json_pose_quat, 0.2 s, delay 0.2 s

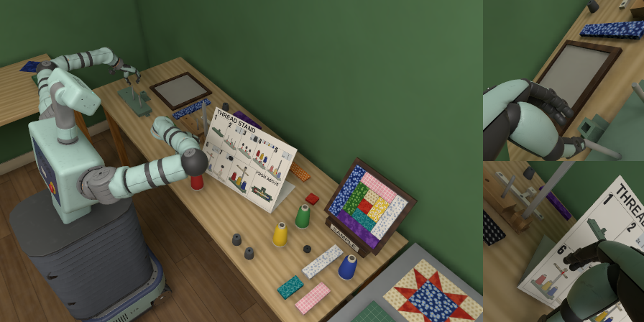R 480 -95 161, 0 0 -100, 100 0 0, 81, tips 13 -10 103, 18 89 104, 3 90 105. L 546 530 131, 0 0 -100, -97 23 0, 26, tips 13 -20 104, 20 -59 105, 5 -59 105. Base. Camera -60 -1133 1287, 43 54 -72, 78 -63 1
{"right": {"position": [0.480, -0.095, 0.161], "rotation": [0.002, 0.706, 0.709, -0.001], "gripper": 0.081, "thumb": [0.013, -0.010, 0.103], "index": [0.018, 0.089, 0.104], "middle": [0.003, 0.090, 0.105]}, "left": {"position": [0.546, 0.530, 0.131], "rotation": [0.001, 0.622, -0.783, -0.001], "gripper": 0.026, "thumb": [0.013, -0.020, 0.104], "index": [0.020, -0.059, 0.105], "middle": [0.005, -0.059, 0.105]}, "base": [0.000, 0.000, 0.000]}

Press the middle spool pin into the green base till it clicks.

{"right": {"position": [0.480, -0.095, 0.160]}, "left": {"position": [0.554, 0.531, 0.119], "thumb": [0.013, -0.020, 0.105], "index": [0.021, -0.059, 0.106]}}
